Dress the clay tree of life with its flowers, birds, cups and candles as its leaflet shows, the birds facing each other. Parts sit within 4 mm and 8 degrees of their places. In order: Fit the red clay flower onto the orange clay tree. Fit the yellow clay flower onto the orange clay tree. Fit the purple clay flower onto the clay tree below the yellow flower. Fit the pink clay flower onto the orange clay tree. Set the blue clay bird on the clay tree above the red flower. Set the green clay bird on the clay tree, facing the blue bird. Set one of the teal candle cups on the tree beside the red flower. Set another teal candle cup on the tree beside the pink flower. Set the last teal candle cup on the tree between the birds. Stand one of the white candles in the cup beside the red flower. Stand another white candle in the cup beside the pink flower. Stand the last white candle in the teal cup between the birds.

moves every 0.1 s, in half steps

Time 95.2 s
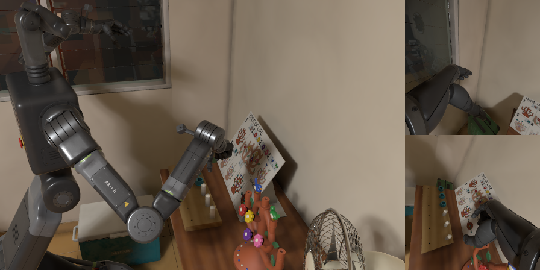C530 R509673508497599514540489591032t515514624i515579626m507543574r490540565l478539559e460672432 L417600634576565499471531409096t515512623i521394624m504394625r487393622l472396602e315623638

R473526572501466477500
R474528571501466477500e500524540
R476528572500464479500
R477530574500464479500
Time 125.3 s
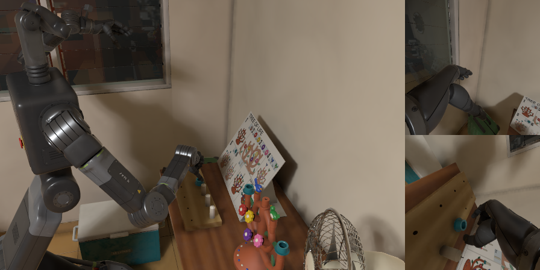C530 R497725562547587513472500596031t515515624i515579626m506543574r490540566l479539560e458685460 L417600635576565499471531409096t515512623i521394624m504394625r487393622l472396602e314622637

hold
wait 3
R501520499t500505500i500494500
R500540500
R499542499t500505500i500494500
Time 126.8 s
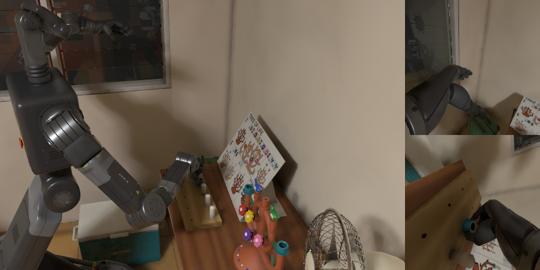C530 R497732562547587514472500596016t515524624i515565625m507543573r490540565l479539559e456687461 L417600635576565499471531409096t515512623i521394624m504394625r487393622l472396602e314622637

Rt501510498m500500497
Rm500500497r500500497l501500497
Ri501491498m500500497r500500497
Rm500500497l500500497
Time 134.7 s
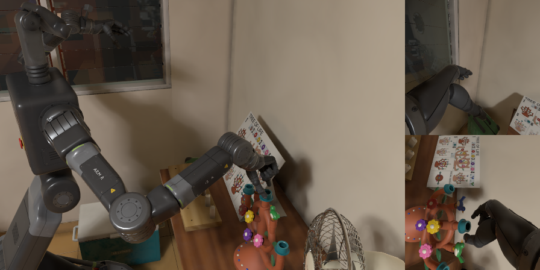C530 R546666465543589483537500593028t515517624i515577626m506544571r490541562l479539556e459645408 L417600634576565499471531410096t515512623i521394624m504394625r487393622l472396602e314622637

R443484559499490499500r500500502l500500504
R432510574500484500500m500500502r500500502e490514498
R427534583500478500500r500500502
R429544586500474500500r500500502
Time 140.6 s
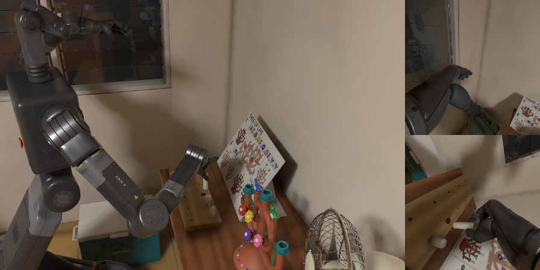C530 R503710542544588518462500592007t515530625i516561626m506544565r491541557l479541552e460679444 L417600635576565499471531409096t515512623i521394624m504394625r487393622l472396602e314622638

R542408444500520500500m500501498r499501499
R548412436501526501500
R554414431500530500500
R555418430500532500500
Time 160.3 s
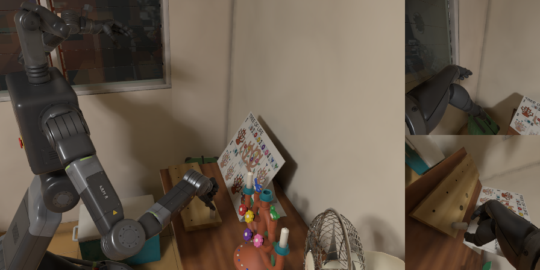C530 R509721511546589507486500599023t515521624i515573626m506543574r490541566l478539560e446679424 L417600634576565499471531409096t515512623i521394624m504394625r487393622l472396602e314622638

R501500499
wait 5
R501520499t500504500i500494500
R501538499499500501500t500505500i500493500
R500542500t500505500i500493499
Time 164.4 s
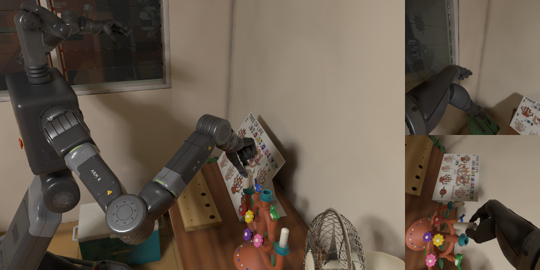C530 R534655472543589485533500594007t515530625i515560626m507545562r490542556l478542551e457646407 L417600634576565499471531409096t515512623i521394624m504394625r487393622l472396602e314622637

R570442449499512499500
R569464455
R557492465
R532516482
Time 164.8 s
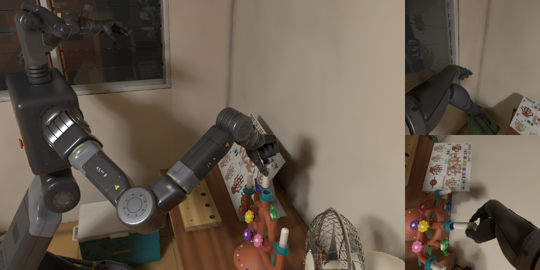C530 R546650464543589483537500593007t515530625i515560626m507545562r490542556l478542551e463643412 L417600634576565499471531409096t515512623i521394624m504394625r487393622l472396602e314622637

R513522494
R501514499
hold
R499498501
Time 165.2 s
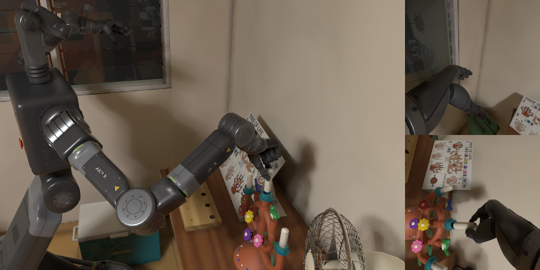C530 R547652463543589483537500593007t515530625i515560626m507545562r490542556l478542551e463644412 L417600634576565499471531410096t515512623i521394624m504394625r487393622l472396602e314622637

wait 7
R500500503
hold
hold
hold
R499502501501500501500
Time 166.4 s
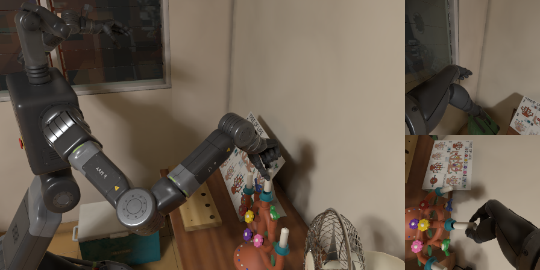C530 R547653463543589483537500593007t515530625i515560626m507545562r490542556l478542551e463644412 L417600634576565499471531409096t515512623i521394624m504394625r487393622l472396602e314622637

R500508503
R500512503
R500514503
R500508500
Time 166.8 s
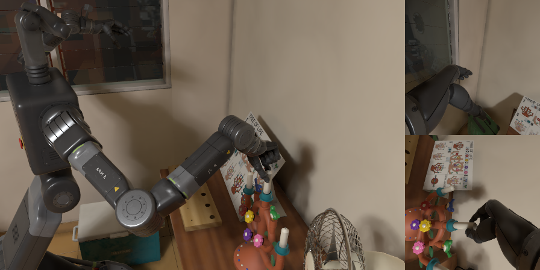C530 R547655464542589483537500593007t515530625i515560626m507545562r490542556l478542551e462645411 L417600634576565499471531410096t515512623i521394624m504394625r487393622l472396602e314622637

R500504500
hold
hold
hold
R500504500
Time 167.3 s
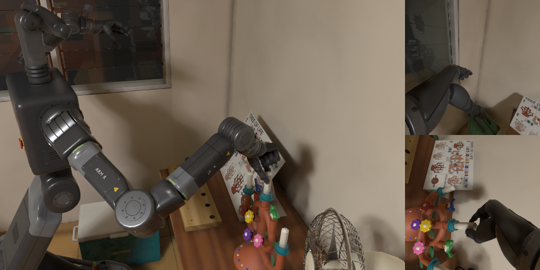C530 R547656464542589483537500593007t515530625i515560626m507545562r490542556l478542551e462645411 L417600634576565499471531410096t515512623i521394624m504394625r487393622l472396602e314622637

R500510500
R500514500
R501514501
R501510501
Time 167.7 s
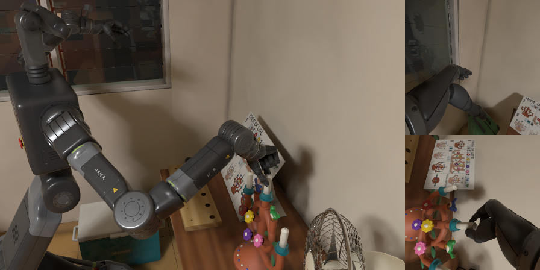C530 R547658463542589483537500593007t515530625i515560626m507545562r490542556l478542551e461645411 L417600634576565499471531410096t515512623i521394624m504394625r487393622l472396602e314622637

R500508503
R499504501
hold
hold
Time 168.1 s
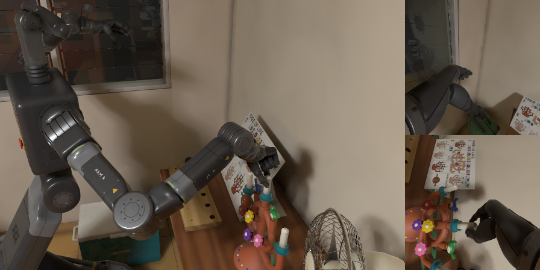C530 R547659464543589484537500593007t515530625i515560626m507545562r490542556l478542551e461646411 L417600634576565499471531409096t515512623i521394624m504394625r487393622l472396602e314622637

hold
hold
hold
R501498501t501504499i501495499
Rt501500500i500499500
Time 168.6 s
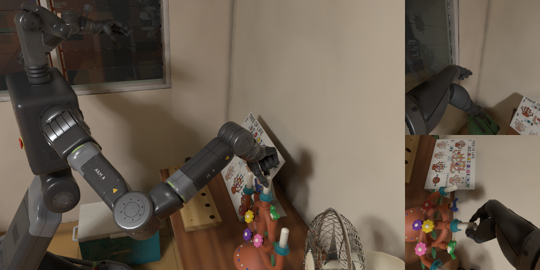C530 R547659464542589483537500593008t515530625i515560626m507545562r490542556l478542551e461646411 L417600634576565499471531409096t515512623i521394624m504394625r487393622l472396602e314622637

Rt500499500i500501500
R500498500t500499500i500502500
Rt500498500i500502500
Rt500497500i500503500
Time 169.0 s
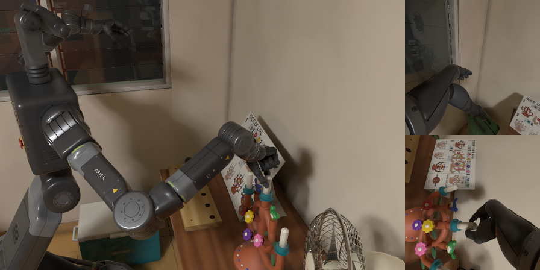C530 R547659464542589483537500593011t515527625i515563626m507545562r490542556l478542551e461646411 L417600634576565499471531410096t515512623i521394624m504394625r487393622l472396602e314622637

Rt500492500i499509499m500499504r500499502l501498502
R501496501t500500499i499502499r500498506l500499503
R501482501t500497500i500505500m500499508l501498505
R500466500t500493500i500508500m500500505l500499503
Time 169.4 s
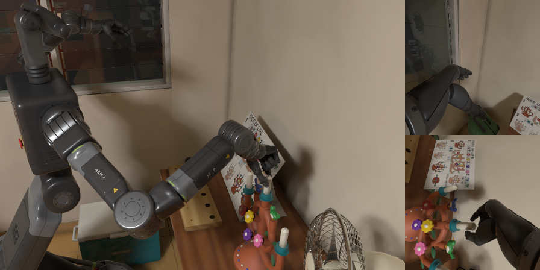C530 R547657464542589483537500593017t515523624i515569626m507543569r490540562l478540555e461645411 L417600634576565499471531410096t515512623i521394624m504394625r487393622l472396602e314622637

R497452500t500486500i500514500r500500502
R492448499t500487500i500514500m499500502r500500502l500500502
R468446494m499500504r500500502
R441448485r500500502e472472466
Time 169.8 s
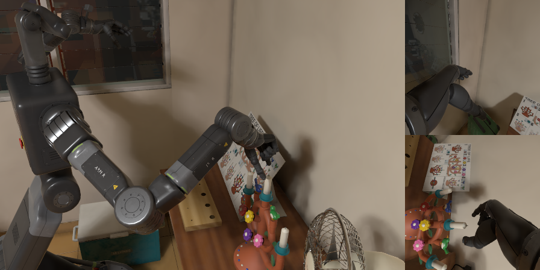C530 R543647463543589483537500593039t515510625i515584626m506543573r490540564l478540557e462642411 L417600634576566499471531409096t515512623i521394624m504394625r487393622l472396602e314622637

R419456481r500500502l500500502e460484461
R409464479501500501500e457514469
R404474476e464542486
R403478471l501499501e470560500
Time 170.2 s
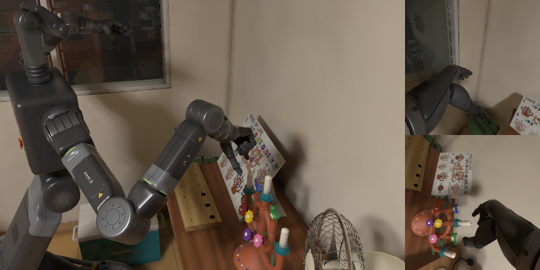C530 R525640458543589484537499593040t515509625i515584626m506544574r490540566l478540559e454644404 L417600634576565499471531410096t515512623i521394624m504394625r487393622l472396602e314622638

R413486465
R427492460
R445498465
R459500478e483520499
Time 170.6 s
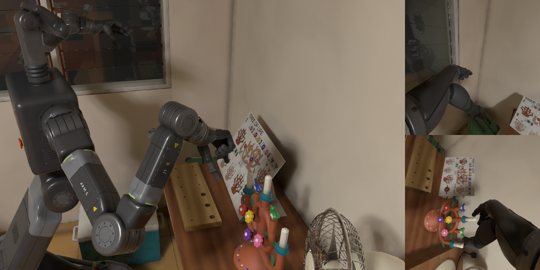C530 R511638451543589484537499593040t515509625i515584626m506544574r490540566l479539560e450655406 L417600634576565499471531410096t515512623i521394624m504394625r487393622l472396602e314622638

R476500491e488504495
hold
hold
hold
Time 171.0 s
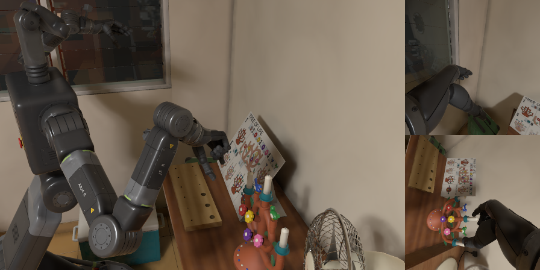C530 R509639450542589484537499593040t515509625i515584626m506544574r490540566l479539560e448656405 L417600634576565499471531410096t515512623i521394624m504394625r487393622l472396602e314623638

hold
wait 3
R504500502
hold
hold
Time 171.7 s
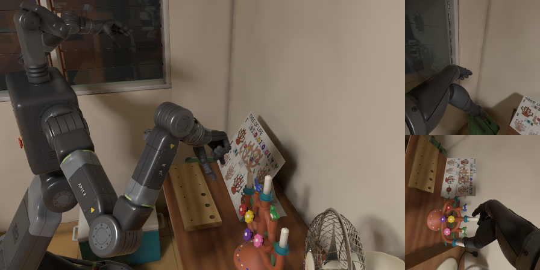C530 R509639450542589484537499593040t515509625i515584626m506544574r490540566l479539560e448656405 L417600634576565499471531410096t515512623i521394624m504394625r487393622l472396602e314623638

hold
hold
hold
hold
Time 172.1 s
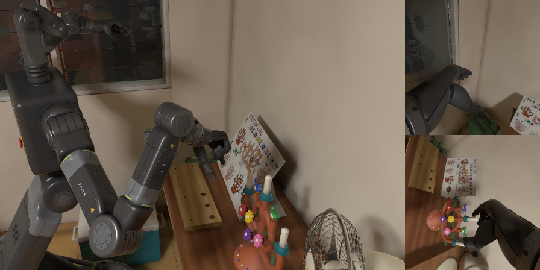C530 R509639450542589484537499593040t515509625i515584626m506544574r490540566l479539560e448656405 L417600634576565499471531410096t515512623i521394624m504394625r487393622l472396602e314623638

hold
hold
hold
hold
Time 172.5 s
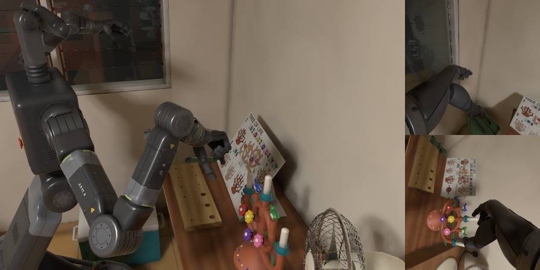C530 R509639450542589484537499593040t515509625i515584626m506544574r490540566l479539560e448656405 L417600634576565499471531410096t515512623i521394624m504394625r487393622l472396602e314623638

done
